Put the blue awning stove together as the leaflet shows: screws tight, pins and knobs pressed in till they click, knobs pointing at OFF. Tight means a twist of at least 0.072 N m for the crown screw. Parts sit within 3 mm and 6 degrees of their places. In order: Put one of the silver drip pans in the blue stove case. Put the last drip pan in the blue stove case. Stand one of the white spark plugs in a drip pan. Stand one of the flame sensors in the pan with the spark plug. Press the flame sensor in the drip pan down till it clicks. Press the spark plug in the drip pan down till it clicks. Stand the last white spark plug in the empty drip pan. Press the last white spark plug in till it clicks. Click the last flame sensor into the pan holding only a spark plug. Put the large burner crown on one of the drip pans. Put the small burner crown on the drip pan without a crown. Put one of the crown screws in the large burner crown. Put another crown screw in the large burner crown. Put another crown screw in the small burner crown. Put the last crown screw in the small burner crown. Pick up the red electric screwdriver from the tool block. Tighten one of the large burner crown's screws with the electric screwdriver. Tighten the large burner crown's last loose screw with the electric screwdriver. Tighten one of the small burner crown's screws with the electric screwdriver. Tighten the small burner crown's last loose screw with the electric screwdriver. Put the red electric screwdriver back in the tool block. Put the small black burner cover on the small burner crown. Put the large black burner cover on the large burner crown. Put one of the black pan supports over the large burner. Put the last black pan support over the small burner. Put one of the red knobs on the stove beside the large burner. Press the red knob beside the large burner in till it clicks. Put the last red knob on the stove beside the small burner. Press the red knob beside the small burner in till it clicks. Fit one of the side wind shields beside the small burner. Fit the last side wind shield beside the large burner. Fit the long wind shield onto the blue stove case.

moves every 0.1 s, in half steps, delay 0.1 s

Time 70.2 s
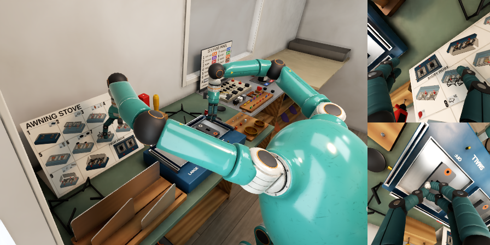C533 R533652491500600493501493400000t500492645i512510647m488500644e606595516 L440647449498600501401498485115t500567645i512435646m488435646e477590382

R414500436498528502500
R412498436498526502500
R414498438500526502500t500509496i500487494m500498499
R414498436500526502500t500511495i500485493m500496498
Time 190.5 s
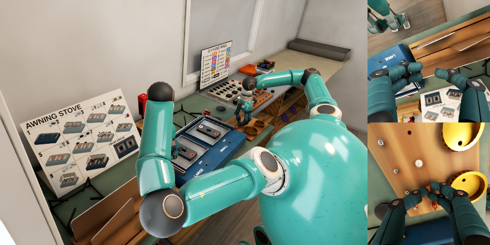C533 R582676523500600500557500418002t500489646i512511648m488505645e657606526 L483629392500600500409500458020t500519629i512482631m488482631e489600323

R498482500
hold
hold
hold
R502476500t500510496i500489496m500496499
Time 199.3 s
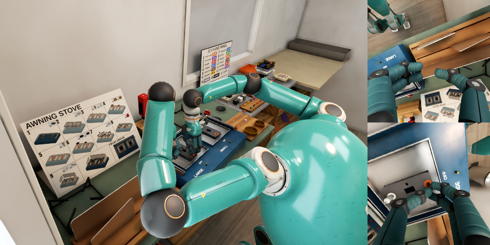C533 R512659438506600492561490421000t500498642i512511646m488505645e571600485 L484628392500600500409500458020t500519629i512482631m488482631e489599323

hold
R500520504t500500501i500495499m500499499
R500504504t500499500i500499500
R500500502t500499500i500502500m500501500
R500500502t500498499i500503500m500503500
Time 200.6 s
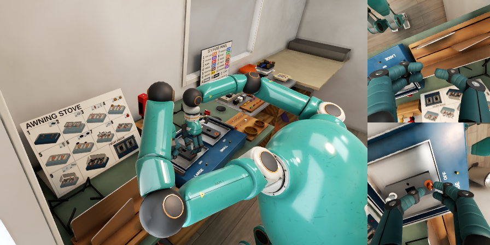C533 R512658439506600493561490421015t500484645i512517647m488515647e571600485 L483629392500600500409500458020t500519629i512482631m488482631e489599323

R502498498
hold
R500500500
hold
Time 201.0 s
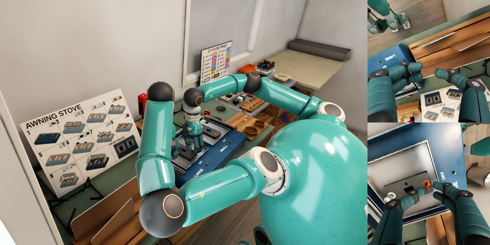C533 R513657438506600493561490421015t500483645i512516646m488516647e571599485 L483629392500600500409500458020t500519629i512482631m488482631e489599323

hold
R498502500
R498502498
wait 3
Rt500505500i500495500m500495500
hold
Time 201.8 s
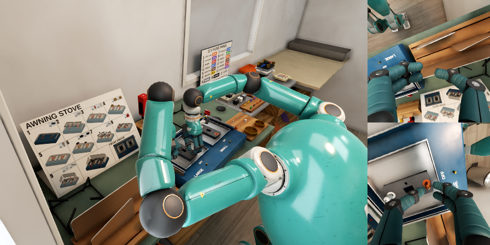C533 R513657438506600493561490421015t500483645i512516646m488516647e571599485 L483629392500600500409500458020t500519629i512482631m488482631e489599323

Rt500505500i500495500m500495500
Rt500505500i500495500m500495500
Rt500505500i500495500m500495500
Rt500505500i500495500m500495500
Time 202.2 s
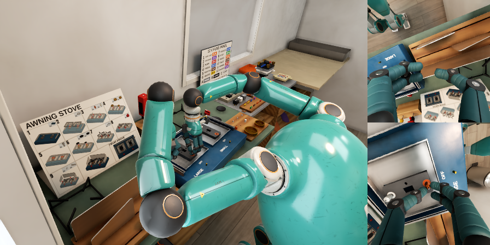C533 R513657438506600493561490421005t500489646i512511647m488511647e571599485 L483629392500600500409500458020t500519629i512482631m488482631e489599323

Rt500501500i500497500m500497500
Rt500505497i500496498m500497498
hold
Rt500507497i500494497m500496498
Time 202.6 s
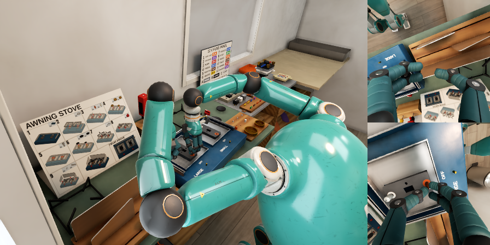C533 R513657438506600493561490421000t500492646i512508647m488506646e571599485 L483629392500600500409500458020t500519629i512482631m488482631e489599323

hold
hold
R498506504t500506498i500494498m500497499
R496512506i500493498m500496499
R496518504t500507497i500492497
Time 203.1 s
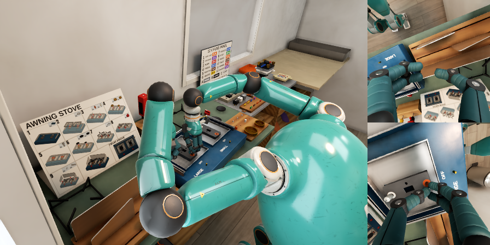C533 R512657438506600493561490421000t500495644i512508647m488504645e571599485 L483629392500600500409500458020t500519629i512482631m488482631e489599323

R498524502t500507497i500491496m500495498
Rt500507497i500490496m500494498
R500522504t500507497
hold
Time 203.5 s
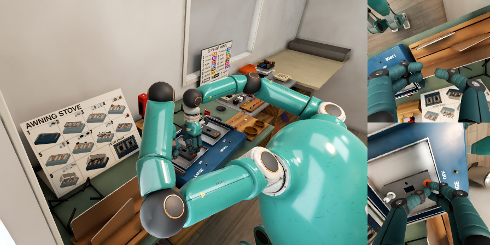C533 R512658438506600492561490421000t500496644i512509646m488504645e571600485 L483629392500600500409500458020t500519629i512482631m488482631e489599323

hold
R498522506
R498524510
R498524512t500505498i500490497m500496498
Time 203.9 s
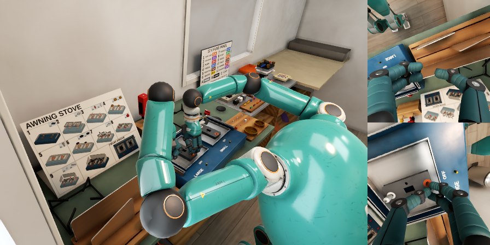C533 R512658438506600492561490421000t500497643i512509646m488503646e571600485 L483629392500600500409500458020t500519629i512482631m488482631e489599323

R498526512t500502499i500493498m500499499
hold
hold
hold
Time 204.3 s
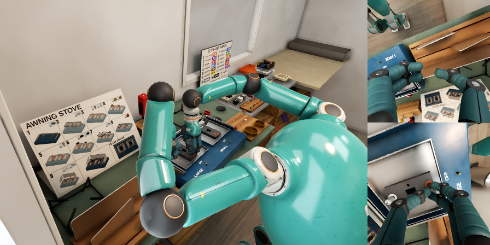C533 R512659439506599492561490421000t500496643i512511647m488504646e571601486 L483629392500600500409500458020t500519629i512482631m488482631e489599323

hold
R500524504
R500528504
R500528504
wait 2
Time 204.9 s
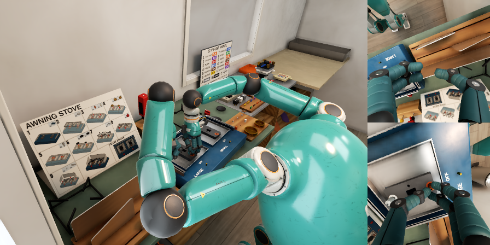C533 R512660440506600492561490421000t500496643i512513647m488504645e571601486 L483628392500600500409500458020t500519629i512482631m488482631e489599323

R500522498
Rt500504499i500492498
R500506496t500502500i500498500m500499500
R502498492t500500499i500502500m500501500
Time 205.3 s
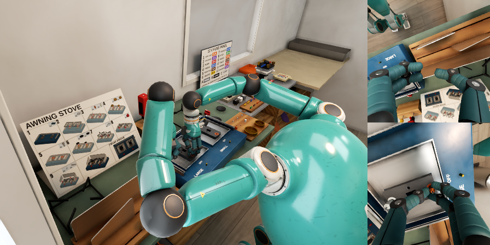C533 R512662440506600493561490421000t500494644i512513647m488504645e571602486 L483628392500600500409500458020t500519629i512482631m488482631e489599323

R502496492t500498499i500503500m500503500
R502494492t500498499i500504500m500504500
Rt500497499i500505500m500506500
R502498496t500494500i500503500m500509501
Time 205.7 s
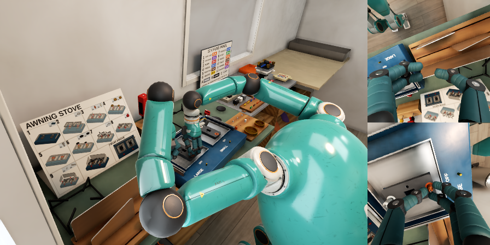C533 R512661439506600493561490421005t500489645i512516648m488506645e571601486 L483629392500600500409500458020t500519629i512482631m488482631e489599323

Rt500493500i500500499m500508501
Rt500493501m500506501
R500498500t500497501
R500484500t500500501i500499500
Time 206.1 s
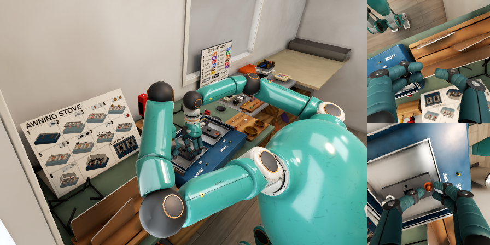C533 R513660439506600493561490421017t500482645i512517647m488515646e571601486 L483629392500600500409500458020t500519629i512482631m488482631e489599323

R498470502m500501500
R492466508i500499500
R482474514
R466486526
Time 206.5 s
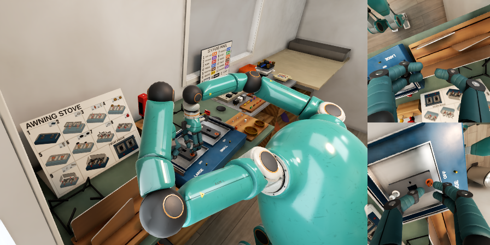C533 R511655440506600493561490421016t500483646i512516647m488516646e572598485 L483629392500600500409500458020t500519629i512482631m488482631e489599323

R452496536
R448500542
R446500542
R454500536
